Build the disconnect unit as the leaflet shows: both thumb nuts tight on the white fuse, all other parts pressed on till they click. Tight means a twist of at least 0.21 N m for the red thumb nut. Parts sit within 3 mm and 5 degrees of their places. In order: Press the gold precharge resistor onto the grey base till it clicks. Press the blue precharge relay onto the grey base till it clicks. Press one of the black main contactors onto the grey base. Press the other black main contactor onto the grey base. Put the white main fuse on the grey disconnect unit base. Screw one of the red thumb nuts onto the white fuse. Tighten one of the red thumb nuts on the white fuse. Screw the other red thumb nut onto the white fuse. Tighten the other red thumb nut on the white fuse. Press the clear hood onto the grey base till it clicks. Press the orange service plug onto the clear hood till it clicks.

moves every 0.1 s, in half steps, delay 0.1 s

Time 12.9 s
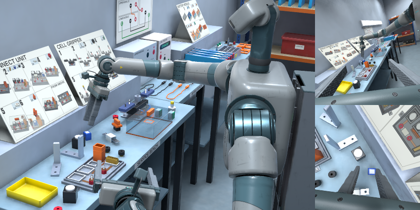C521 R429697703473595483449501586048e533639722 L482648520489507599598518510128e556695442

R494548514
R501524504
hold
hold
hold
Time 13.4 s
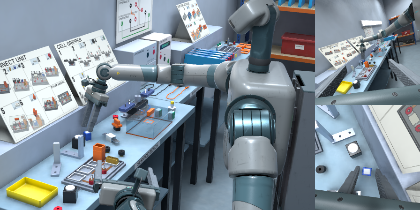C521 R428703705473594481444500583048e532641721 L482648519489507599598518510128e556695442

hold
hold
R501498498
R501496498
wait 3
R501518498499498498500
R501536498
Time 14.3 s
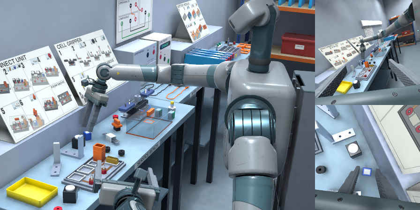C521 R428704704473594481444500583048e532641721 L482648519489507599598518510128e556695442

R501548498
R502540499
R502524499
hold
hold
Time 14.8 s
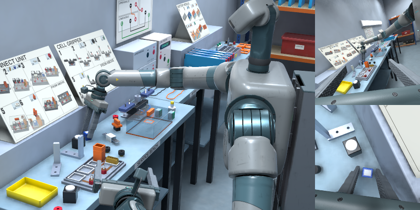C521 R428712704474595481443501582048e531644719 L482648520489507599598518510128e556695442

hold
R502498499500500500460
R502498499500500500460
R502498499500500500463
hold
R502492499
R502466499
